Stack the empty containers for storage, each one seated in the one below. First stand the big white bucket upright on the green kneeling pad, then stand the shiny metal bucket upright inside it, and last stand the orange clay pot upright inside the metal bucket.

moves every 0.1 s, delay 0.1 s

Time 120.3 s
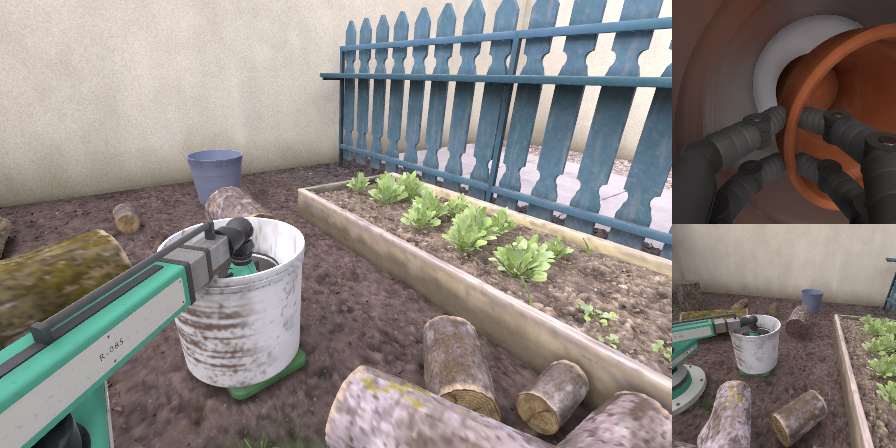C523 R434662481499600501427499568003t519497647i518515646m482513645r482495646e427600457

hold
R500503500500500500500t499518490i500464476m500465476r500524487
Rt499508496i500481491m500482491r500511495
Rt500499500i500501500m500501500r500500501
Rt500499500i500502500m500502500r500499500
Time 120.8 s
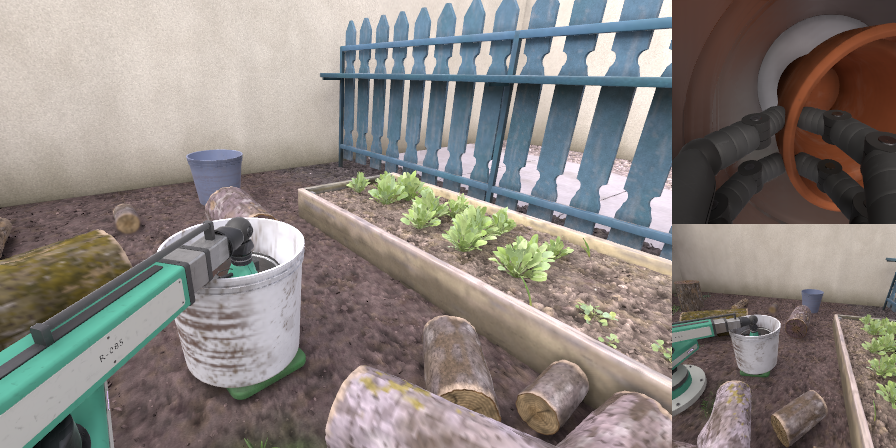C523 R434663481500600500427500568004t519495647i518516646m482513646r482494646e427601457

Rt500498500i500503500m500503500r500498500
R499501501501500501500t500497500i500504500m500503500r500497500
Rt500487499i500510500m500510500r500489500
Rt499479498i500518500m500518500r500478499
Rt499469497i500524501m500525501r500469498
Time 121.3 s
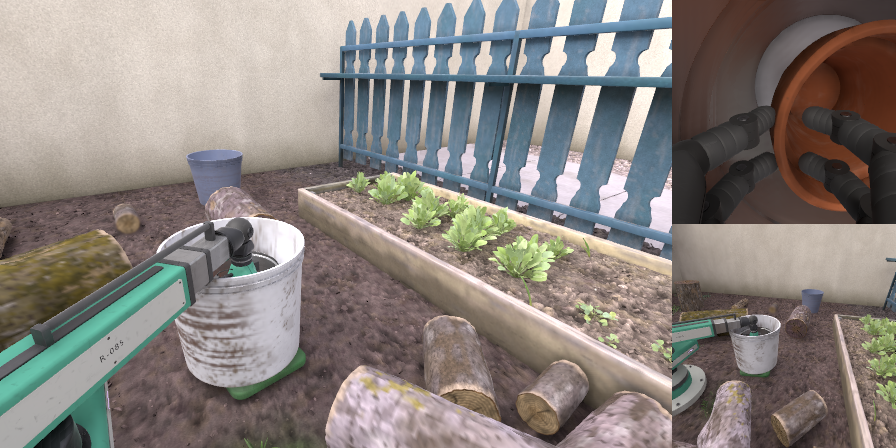C523 R434663481499600501427499568030t519480647i518526646m482524646r482480647e427601457

Rt499467496i500523501m500523501r500467496
Rt500472496i500513500m500514500r500477497
Rt500482497i500503500m500504500r500495501
Ri500497500m500497500r500506502
Rt500497500i500495500
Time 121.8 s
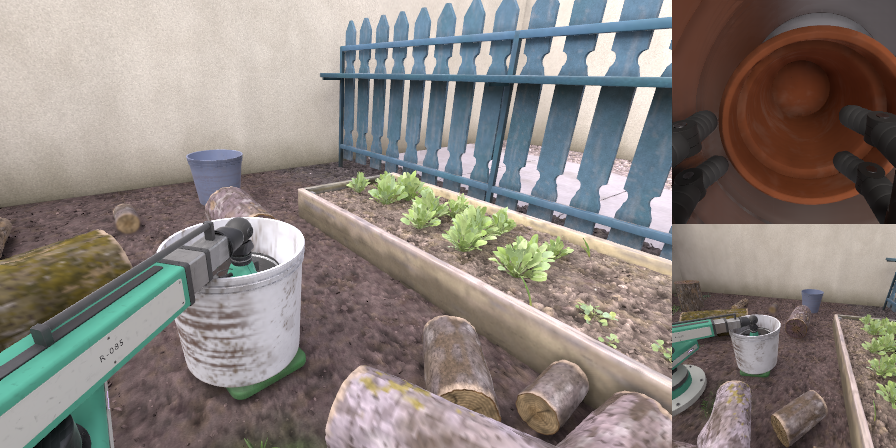C523 R433663482499600501427499568083t518446643i518545647m482544647r482453646e427601457

Rt500501501r500506501
Rt500504502m500499500
Rt500507502
Rt500508502
Rt500508502
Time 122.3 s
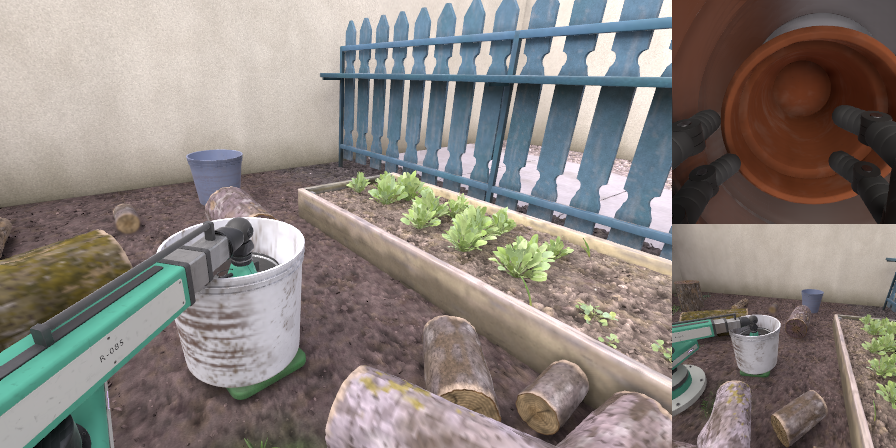C523 R434663481499600500427499568073t518452645i518541647m482541647r482459646e427601457

Rt500506501
Rt500504501
hold
Rt500501500
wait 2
R500499500
R500496500
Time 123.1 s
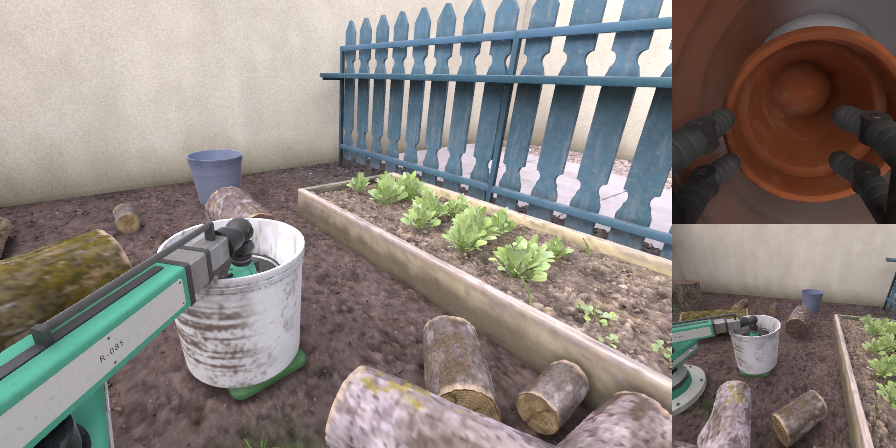C523 R434663481499600501427499568066t518459647i518541647m482541647r482459646e427601457

R500492500e500492500
R500488500e500488500
R500483500e500483500
R500478500e500480500
R500474500e500478500
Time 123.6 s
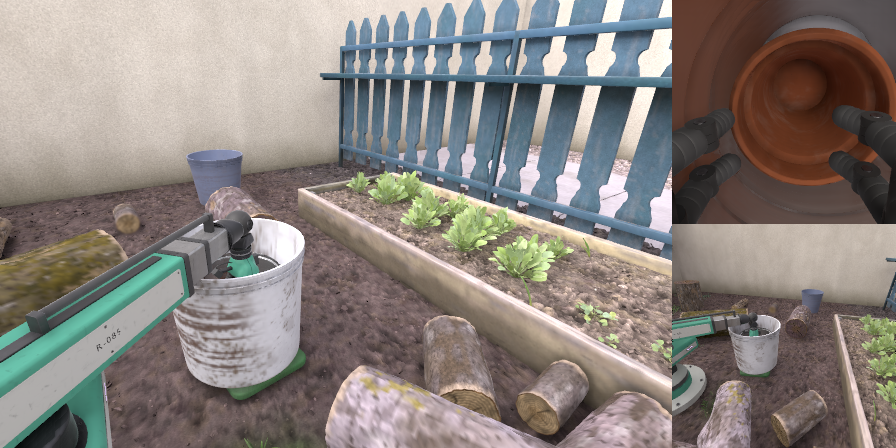C523 R434655481499600501427499568066t518459647i518541647m482541647r482459646e427594457

R500471500e500478500
R500472500e500479500
R500472500e500479500
R500471500e500479500
R500472500e500479500
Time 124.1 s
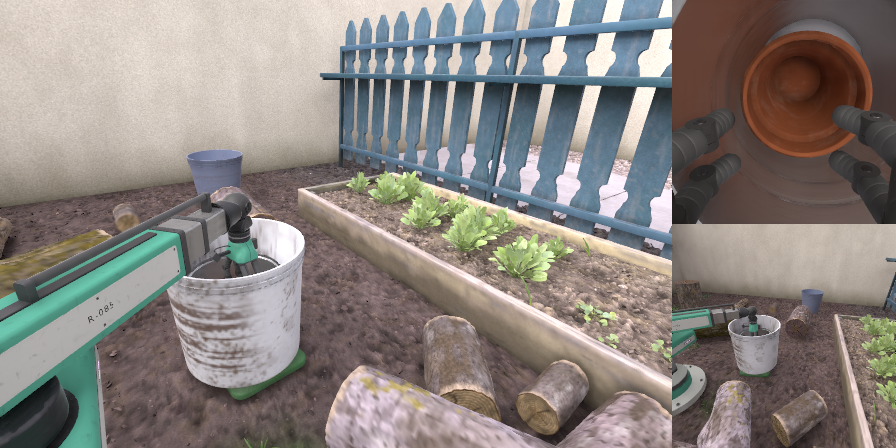C523 R434642481499600501427499568066t518459647i518541647m482541647r482459646e427581457

R500472500e500479500
R500472500e500479500
R500472500e500479500
R500472500e500479500
R500471500e500479500
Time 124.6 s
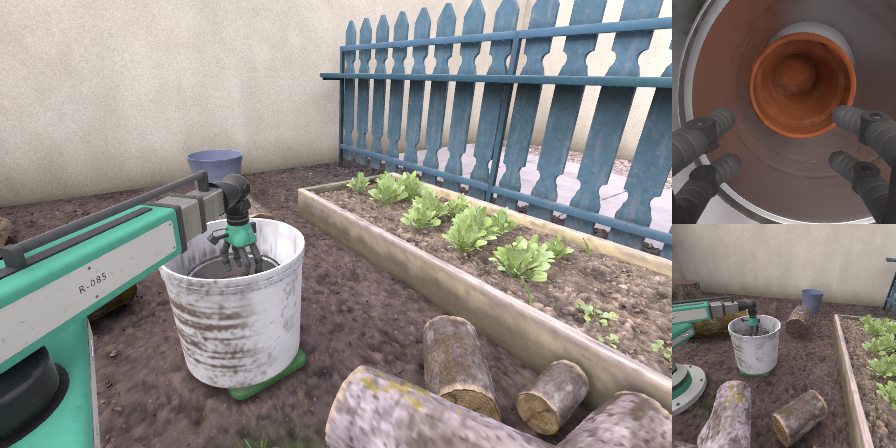C523 R434631481499600501427499568066t518459647i518541647m482541647r482459646e427571457

R500472500e500479500
R500473500e500479500
R500472500e500479500
R500472500e500479500
R500472500e500479500
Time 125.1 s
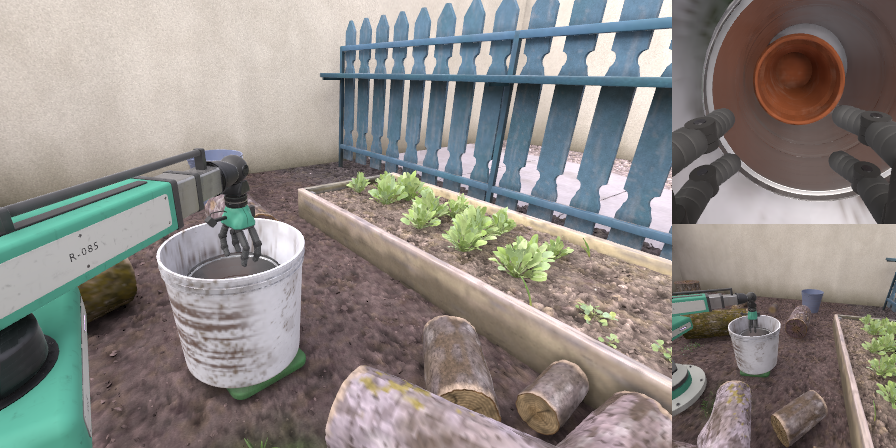C523 R434617481499600501427499568066t518459647i518541647m482541647r482459646e427556457

R500472500e500479500
R500472500e500479500
R500473500e500479500
R500477500e500479500
R500482500e500482500
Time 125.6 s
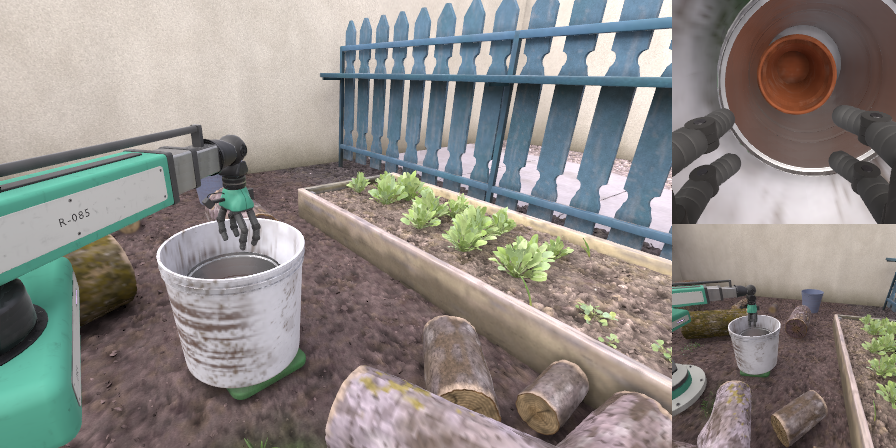C523 R434605481499600501427499568066t518459647i518541647m482541647r482459646e427543457

R500490500e500490500
R500497500
hold
hold
R512500496500502500500
R525500491500505500500
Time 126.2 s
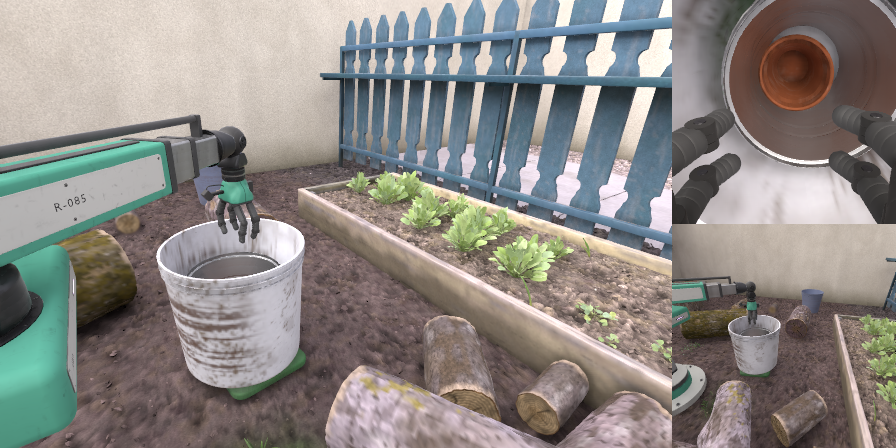C523 R434602481499600501427499568066t518459647i518541647m482541647r482459646e429541456

R537500486500508500500
R545500481500509500500
R548500478500510500500
R547500476500510500500
R546500475500510499500
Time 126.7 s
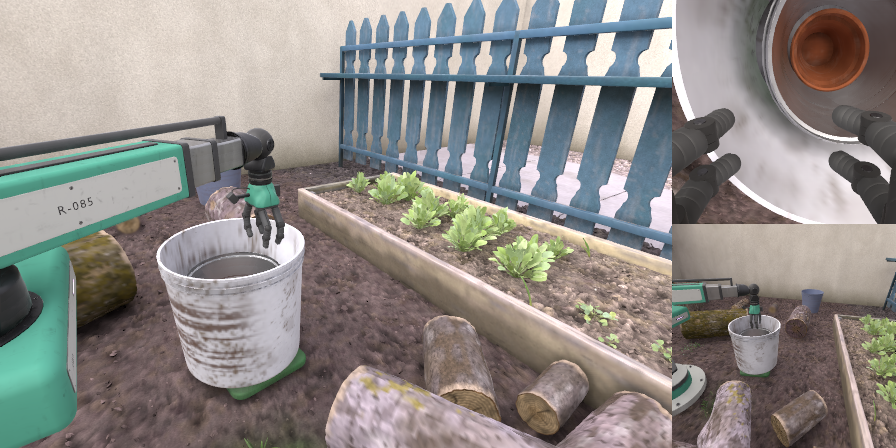C523 R457602472498600501439498579066t518459647i518541647m482541647r482459646e449541448

R545500474499510499500
R540500474499509500500
R533500477500507500500
R524500482500506499500
R516500487499504499500
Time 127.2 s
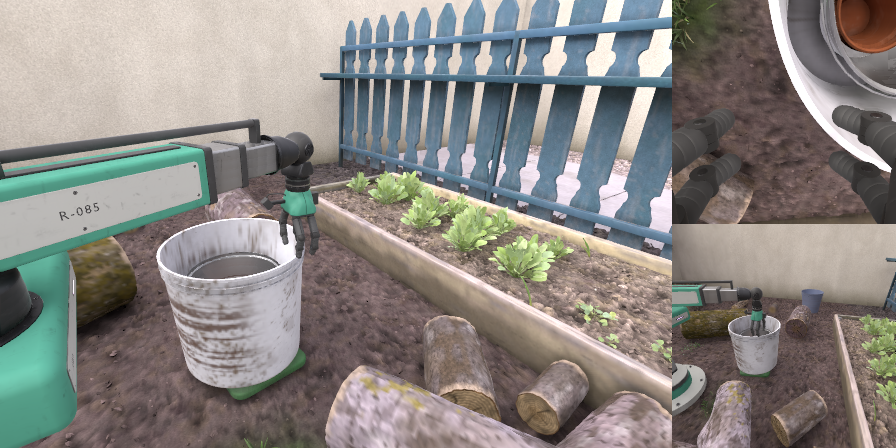C523 R479602460498600501453498588066t518459647i518541647m482541647r482459646e466541438

R508500494
R503500499
hold
hold
hold
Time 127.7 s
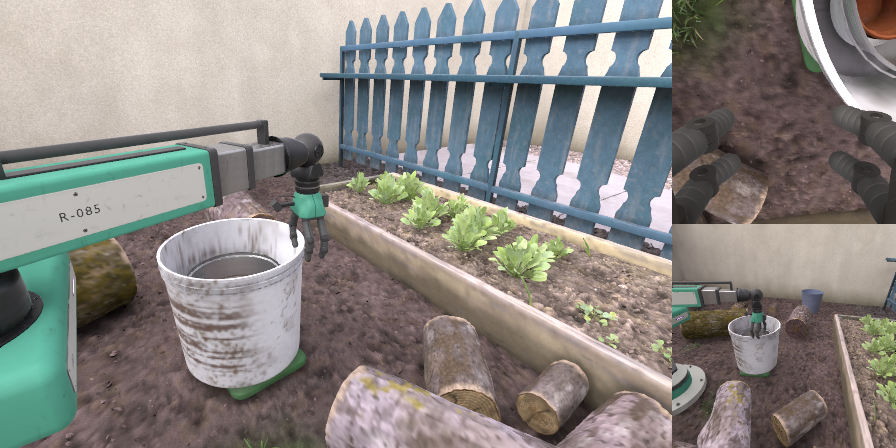C523 R483602457499600500455499589066t518459647i518541647m482541647r482459646e468541437

hold
hold
hold
hold
hold
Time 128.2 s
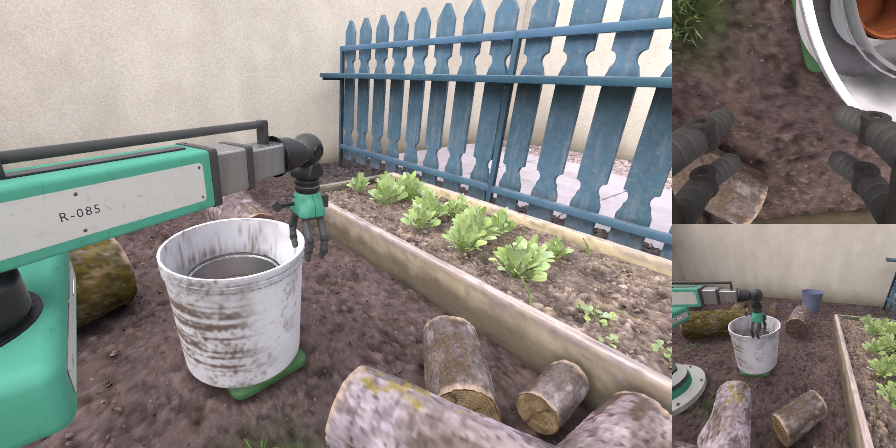C523 R483602457499600500455499589066t518459647i518541647m482541647r482459646e468541437

done
